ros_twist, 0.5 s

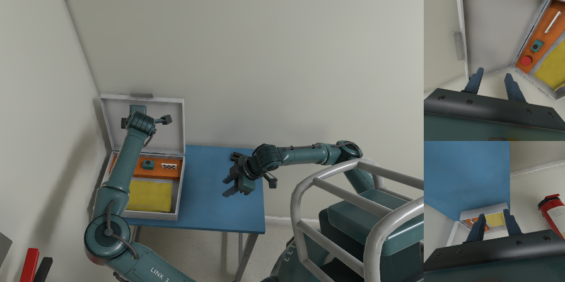R 427 37 171, 24 45 -86, -88 48 0, 40. L 703 244 302, 72 -1 -70, -65 37 -67, 48. Base. Camera 12 319 1034, 55 -29 -78, -43 -90 3

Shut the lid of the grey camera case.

right_twist: {linear: {x: 0.000, y: 0.000, z: 0.000}, angular: {x: 0.00, y: 0.00, z: 0.00}}
right_gripper: {position: 0.040}
left_twist: {linear: {x: 0.122, y: -0.130, z: 0.050}, angular: {x: -0.19, y: -0.24, z: -0.03}}
left_gripper: {position: 0.048}
cmd_vel: {linear: {x: 0.000, y: 0.000}, angular: {z: 0.000}}
